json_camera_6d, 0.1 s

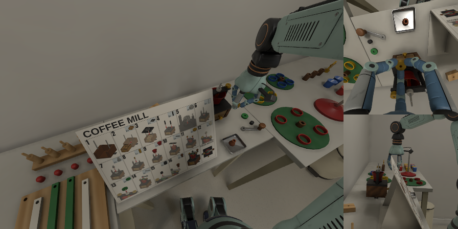R 268 -44 525, 1 61 79, -96 -21 17, 18, tips 0 -17 146, 15 9 146, -15 9 146. Camera 557, 0 -61 -79
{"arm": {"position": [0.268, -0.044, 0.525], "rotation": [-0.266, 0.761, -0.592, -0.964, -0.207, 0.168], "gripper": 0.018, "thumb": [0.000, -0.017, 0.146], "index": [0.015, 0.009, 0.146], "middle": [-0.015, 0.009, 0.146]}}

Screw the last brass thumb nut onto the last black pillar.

{"arm": {"position": [0.240, -0.073, 0.520], "rotation": [0.174, 0.777, -0.605, -0.985, 0.135, -0.109], "gripper": 0.003, "thumb": [0.000, -0.007, 0.141], "index": [0.003, 0.002, 0.140], "middle": [-0.002, 0.001, 0.139]}}
